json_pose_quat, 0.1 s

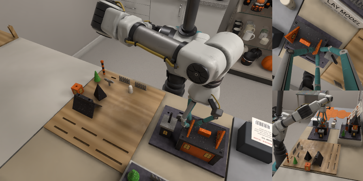R 491 158 153, 0 4 -100, 4 -100 -4, 20, tips 0 -17 200, 14 8 199, -14 8 200. Base. Camera 857 118 651, -61 -30 -74, -46 89 1
{"arm": {"position": [0.491, 0.158, 0.153], "rotation": [0.020, -1.000, -0.018, 0.001], "gripper": 0.020, "thumb": [0.000, -0.017, 0.200], "index": [0.014, 0.008, 0.199], "middle": [-0.014, 0.008, 0.200]}, "base": [0.000, 0.000, 0.000]}

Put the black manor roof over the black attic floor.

{"arm": {"position": [0.491, 0.158, 0.185], "rotation": [0.021, -1.000, -0.016, -0.001], "gripper": 0.036, "thumb": [0.000, -0.025, 0.200], "index": [0.022, 0.013, 0.199], "middle": [-0.022, 0.013, 0.200]}}
